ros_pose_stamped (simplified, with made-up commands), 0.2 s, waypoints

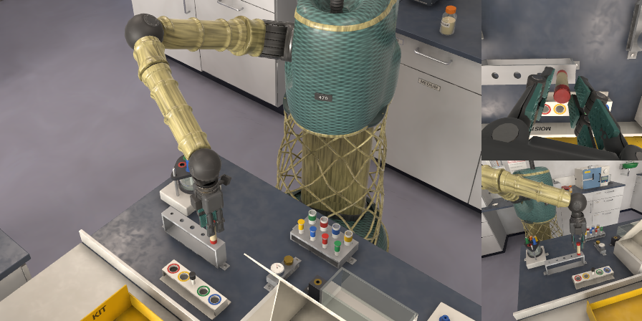R 799 -189 163, 0 0 -100, 66 75 0, 33. Base. Camera 1975 354 1556, -70 -26 -67, -31 95 -5
pose: {position: {x: 0.7989, y: -0.1895, z: 0.1629}, orientation: {x: 0.354, y: 0.935, z: 0.001, w: 0.001}}
gripper: {position: 0.0332}
base: {forward: 0.0000, left: 0.0000, turn_left: 0.000}

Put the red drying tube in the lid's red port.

pose: {position: {x: 0.7993, y: -0.1896, z: 0.1612}, orientation: {x: 0.354, y: 0.935, z: -0.001, w: -0.001}}
gripper: {position: 0.0002}
base: {forward: -0.0001, left: 0.0000, turn_left: -0.001}
